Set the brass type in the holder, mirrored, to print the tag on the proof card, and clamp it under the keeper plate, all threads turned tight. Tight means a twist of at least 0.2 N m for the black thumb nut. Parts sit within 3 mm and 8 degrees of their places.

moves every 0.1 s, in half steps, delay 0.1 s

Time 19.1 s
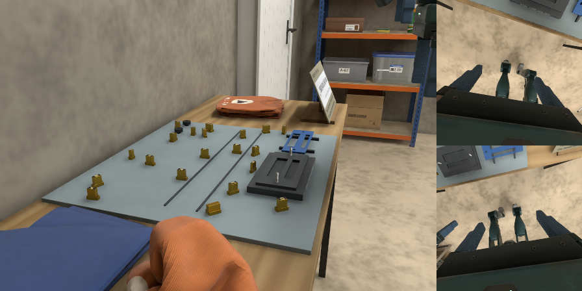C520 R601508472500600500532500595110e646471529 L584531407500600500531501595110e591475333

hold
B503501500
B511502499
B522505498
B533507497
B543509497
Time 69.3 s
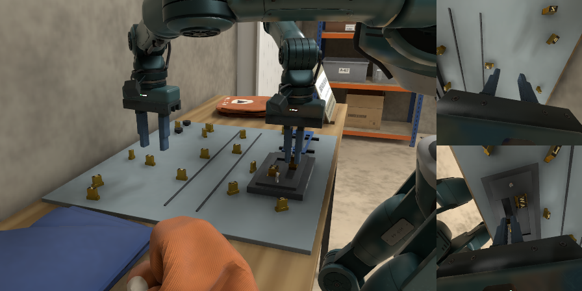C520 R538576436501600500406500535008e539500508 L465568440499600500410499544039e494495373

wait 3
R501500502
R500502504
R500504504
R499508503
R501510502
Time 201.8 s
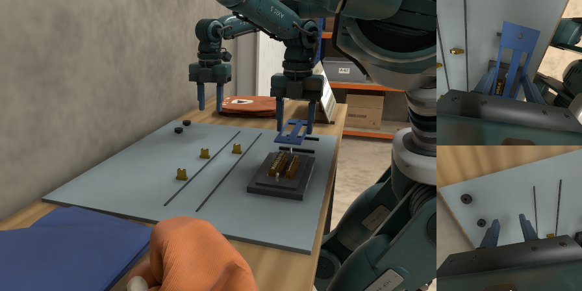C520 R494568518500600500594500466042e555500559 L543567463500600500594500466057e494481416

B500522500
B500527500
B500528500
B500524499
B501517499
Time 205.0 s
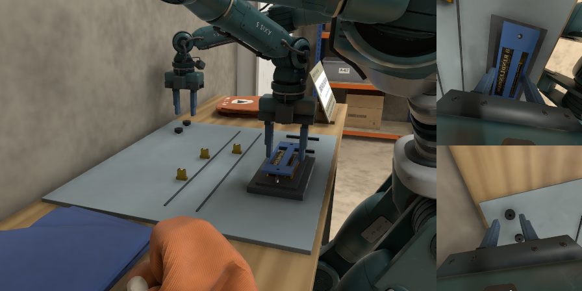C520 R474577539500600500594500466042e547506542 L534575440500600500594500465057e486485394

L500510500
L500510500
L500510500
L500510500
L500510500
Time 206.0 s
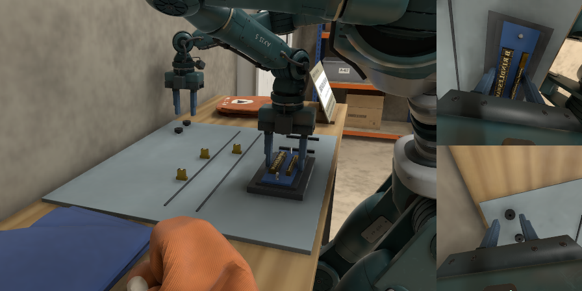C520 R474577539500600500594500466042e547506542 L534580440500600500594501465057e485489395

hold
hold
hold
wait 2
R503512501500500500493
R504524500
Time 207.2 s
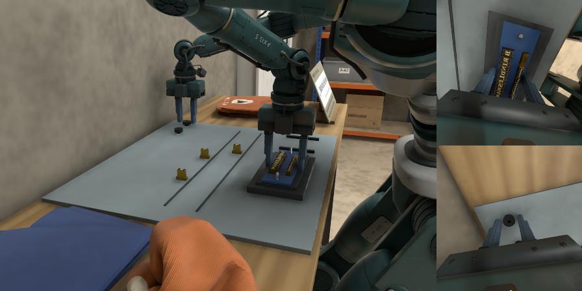C520 R475584540500600500594500466035e547509541 L534580440500600500594501465057e485489395

R500502500500500500485 L500502500499500498511
R500500500
hold
hold
hold
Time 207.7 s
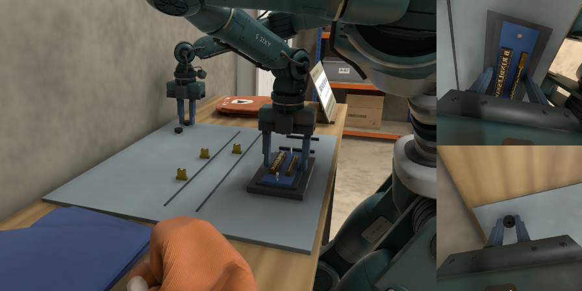C520 R475585540500600500594500466024e547510541 L534580439500600500594500465068e485489395

hold
L498480501
L496458500500496500500
L490446495500486500500
L479452489500470500500
L458468479500442500500
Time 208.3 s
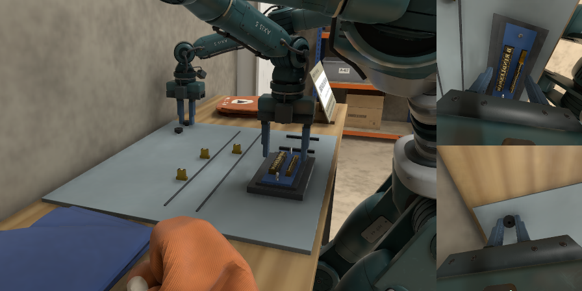C520 R475585540500600500594500466024e547510541 L533573439500600500595500469068e485484392

R500496500 L439484469500416500500
R500476500 L428494461498402501500
R502450495 L425498458498398501500e505498409
R516432468500496500500 L425500459500396500500e511498415
R531432435500490500500 L425500459500396500500
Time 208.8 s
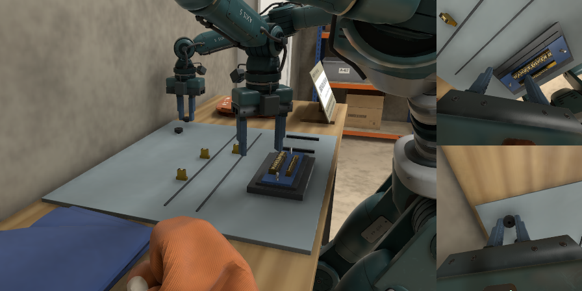C520 R475580539500600500594500466024e548507542 L518568431500600500592500540068e485482372

R546456404500486500500 L425500459500398500500
R555484384499484498500 L425500459500398500500
R560500375499482498500 L425502459498396501500e518504440
R560502373499482498500 L425500459498396501500e519502453
R560502373499484498500 L425500459500398500500e521502452
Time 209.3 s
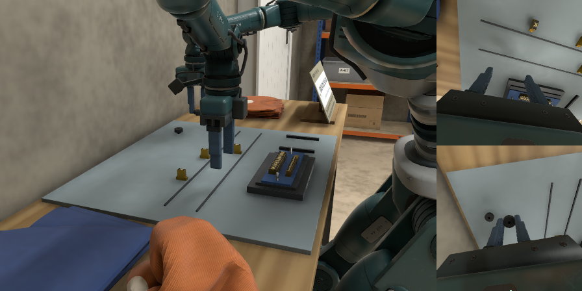C520 R486570515500600501597501477024e552502547 L499568420500600500522500597068e490484352

R560502373499484498500 L425500459500398500500
R560500375500482500500 L425500459500398500500
R560500375500482500500 L428500463500402500500
R560500375499484498500 L441500468500420500500
R558500374499484498500 L459500477498444501500e504498494
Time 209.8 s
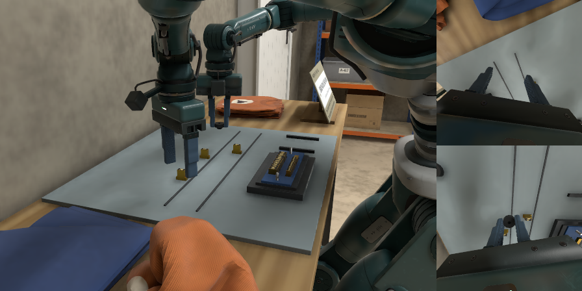C520 R501570482499600501600501493024e546503541 L480568410500600500436500577068e494485342

R558500374498482501500 L479500489498470501500
R558502376498482501500
R560500375499484498500e450506410
R559500378499484498500
R555500384500484500500
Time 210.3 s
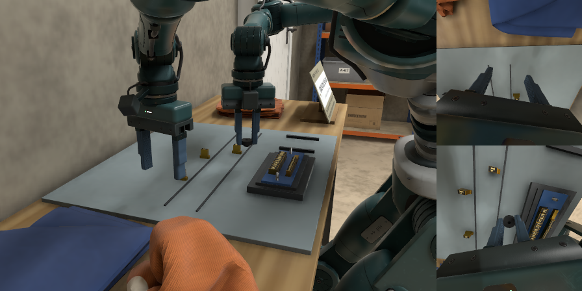C520 R516571449500600500600500508024e532505521 L474568407500600500418500557068e495485341

R548504399498486501500
R535508427498490501500
R521514454500494500500
R509510479
hold
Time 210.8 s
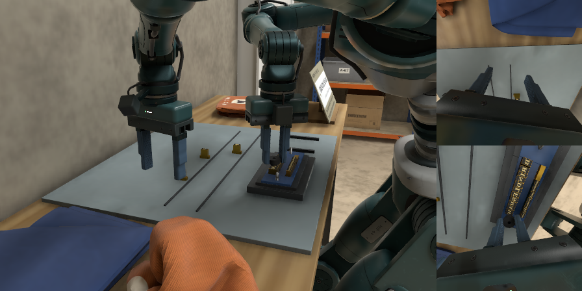C520 R527572427500600501598500518024e526508500 L474568407500600500418500558068e495485341

hold
R500500500
hold
hold
R501500485
R502500471
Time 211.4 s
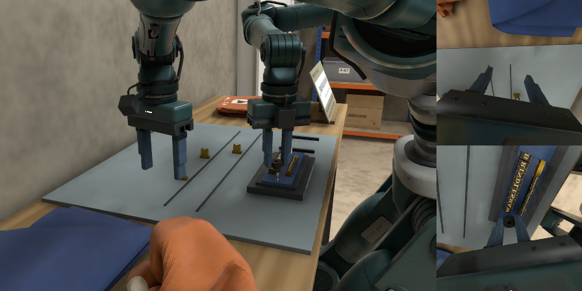C520 R527573426500600501598500518024e526508500 L474568407500600500418500558068e495485341

R504500475
hold
hold
hold
hold
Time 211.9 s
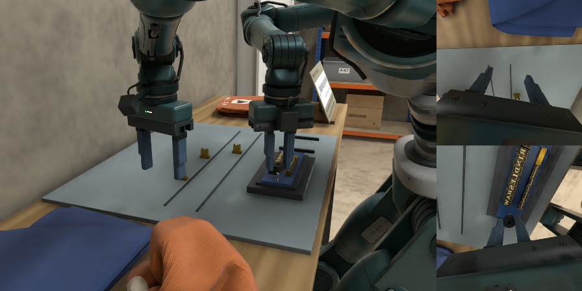C520 R528573422500600501598500518024e525508495 L474568407500600500418500558068e495485341

R500504500
R499508503
R498512501
R500512500
R500500500
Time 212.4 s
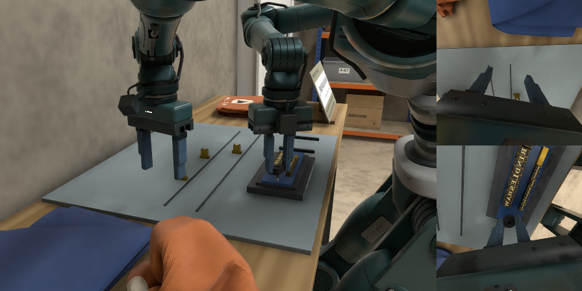C520 R528574422500600501598500518024e525509496 L474568407500600500418500558068e495485341

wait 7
R501502497
hold
R501504497
hold
R500504500
hold
R501504502
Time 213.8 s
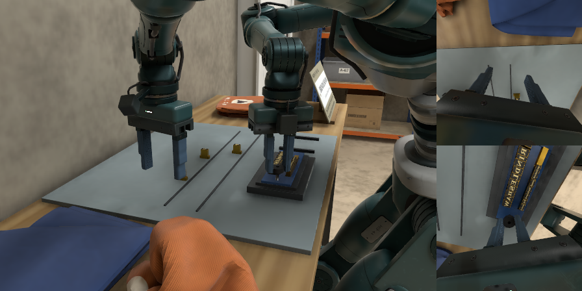C520 R528574422500600501598500518024e525509495 L474568407500600500418500558068e495485341

R500504500
hold
R499504498
R499504498
R499504498
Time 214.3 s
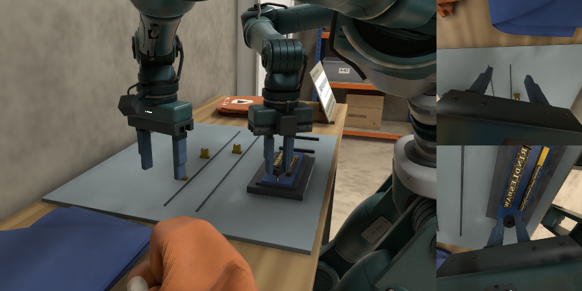C520 R528575422500600501598500518024e525509496 L474568407500600500418500558068e495485341

hold
hold
hold
R499504498
R499508498
R499510498
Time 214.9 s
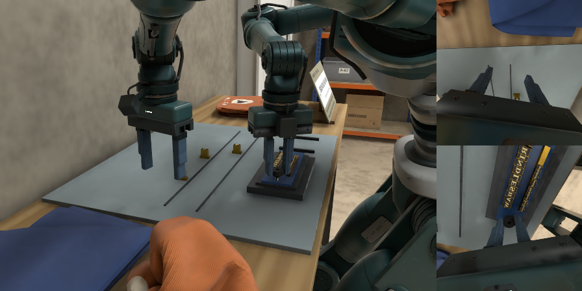C520 R528576422500600501598500519024e525510496 L474568407500600500418500558068e495485341

R499510498
R499510498
R499500498
hold
hold
hold
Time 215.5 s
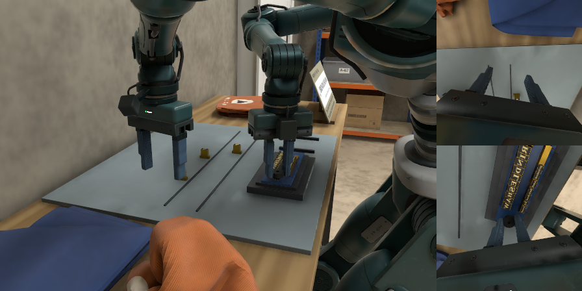C520 R528577422500600501598500519024e526510496 L474568407500600500418500558068e495485341

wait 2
R499500498498538501508
R500500500498576501500
R500500500500602500500
R500500500500610500500
R500500500500614500500
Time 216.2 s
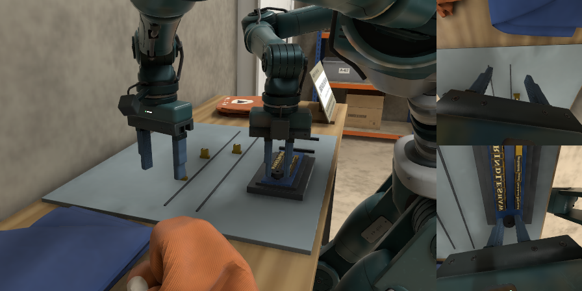C520 R528577422500600500597500475024e526513496 L474568407500600500418500558068e495485341

R500500500499598498510
R500500500500522500507
R500502500500442500500
R502500499500396500500
R500500500500386500500
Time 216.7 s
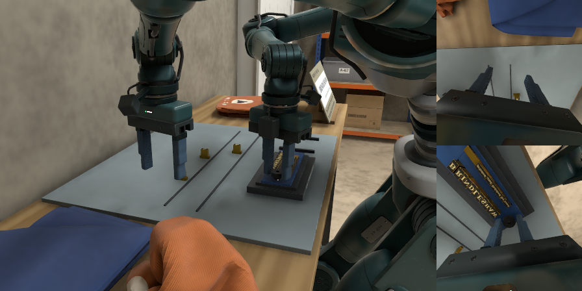C520 R528577422500600500579500439031e527515496 L474568407500600500418500558068e495485341

R500500500500386500500
R500500500500400500491
R500500500500476500500
R500500500500558500500
R500500500500606500500
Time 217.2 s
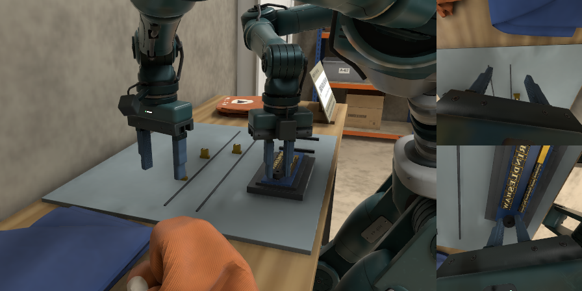C520 R528577422500600501599500512024e525510496 L474568407500600500418500558068e495485341

R500500500500614500500
R500500500500614500500e508532505
R500500500500600500507
R500500500500524500500
R502500499500442500500
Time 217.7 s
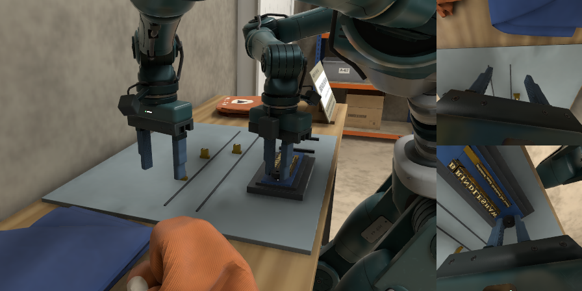C520 R528577422500600501568500426025e527516496 L474568407500600500418500558068e495485341

R502500499500396500500
R500500500500386500500
R500500500500386500500
R501500502500400500491
R500498500500476500500
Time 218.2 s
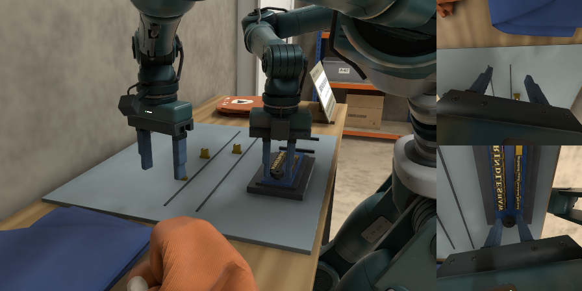C520 R528577422500600501600500495031e526511496 L474568407500600500418500558068e495485341

R500500500499560498500
R500500500499604498500
R500500500500614500500
R500500500500614500500
R500500500500600500507
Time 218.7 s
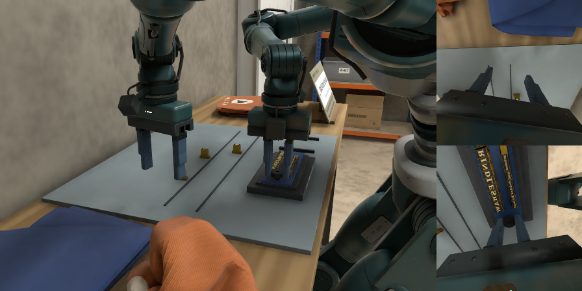C520 R528577422500600500590500456024e526513496 L474568407500600500418500558068e495485341

R502500499500524500500
R502500499500442500500
R500500500500396500500
R500500500500386500500
R500500500500386500500
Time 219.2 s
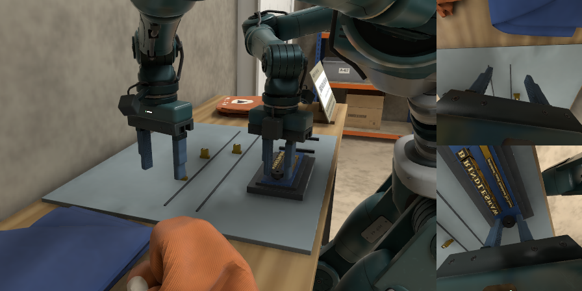C520 R528577422500600500590500456031e526513496 L474568407500600500418500558068e495485341

R500500500500400500491
R500500500500476500500
R500500500500558500500
R500500500500604500500e507530506
R501500502500612500500
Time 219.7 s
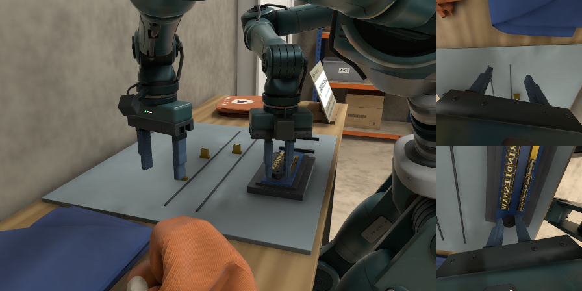C520 R528577422500600501600500495025e526510496 L474568407500600500418500558068e495485341

R501500502500608500500
R500500500500594500500
R500500500500558500500
hold
R500500500500504500500
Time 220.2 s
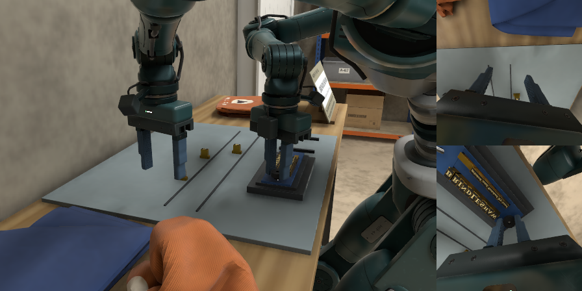C520 R528577422500600501564500423024e527517497 L474568407500600500418500558068e495485341

hold
hold
R500500500500462500507
R500500500500424500500
R500500500500400500500
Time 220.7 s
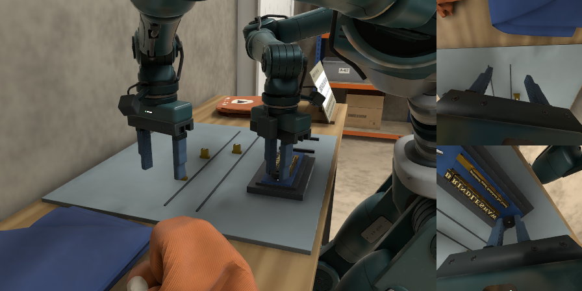C520 R528577422500600501569500428025e527516497 L474568407500600500418500558068e495485341

R499500498500392500500
R499500498500386500500
R500500500500400500491
R500498500498476501500
R501500502499558498500
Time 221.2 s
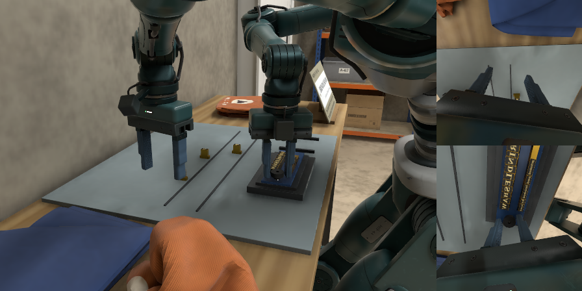C520 R528577422499600501599500512027e526510496 L474568407500600500418500558068e495485341

R500500500499604498500
R500500500500614500500
R500500500500614500500
R500500500500600500507
R500500500500526500500
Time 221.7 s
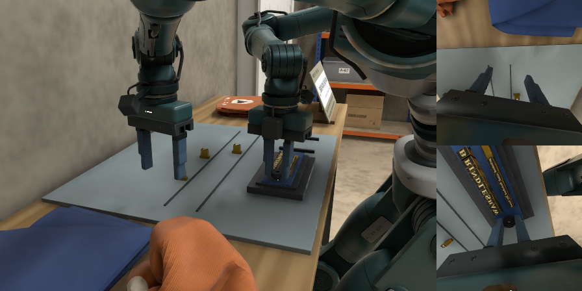C520 R528577422500600500579500439024e527515497 L474568407500600500418500558068e495485341

R502500499500442500500
R500500500500394500500
R500500500500386500500
R500500500500386500500
R500500500500400500491
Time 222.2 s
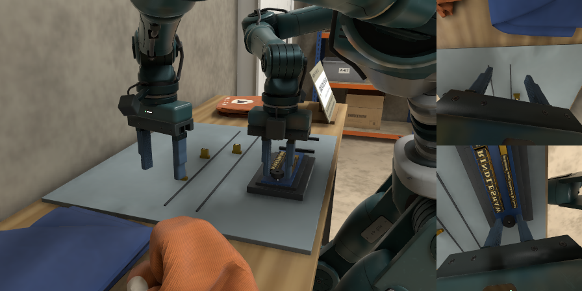C520 R528577422500600500597500475031e526512496 L474568407500600500418500558068e495485341

R500500500500476500500
R500500500500560500500
R500500500500604500500
R500500500500614500500e507528506
R500500500500614500500
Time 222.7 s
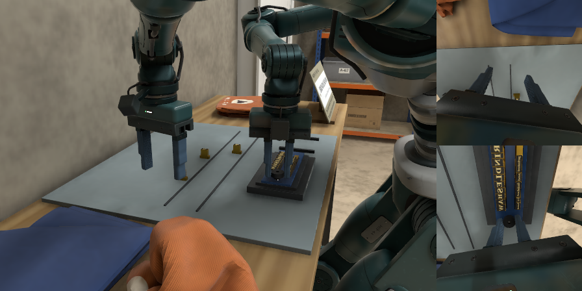C520 R528577422500600500597500475025e526512496 L474568407500600500418500558068e495485341

R500498500500600500506
R500500500500524500500
R500500500500442500500
R500500500500396500500
R500500500500386500500
